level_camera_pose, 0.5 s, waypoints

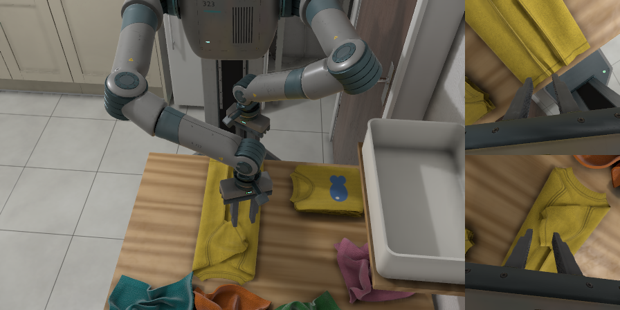R 20 1094 763, -4 100 0, -96 -4 -27, 40. L 37 1116 1039, 0 100 1, -82 0 57, 40. Base. Camera 1184, -1 74 68, 100 1 0
R505774441496600500404496473040 L509779510500600501418500557040 B500500500

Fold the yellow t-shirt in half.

R481775483499600499441499420040 L519779509500600501463499593040
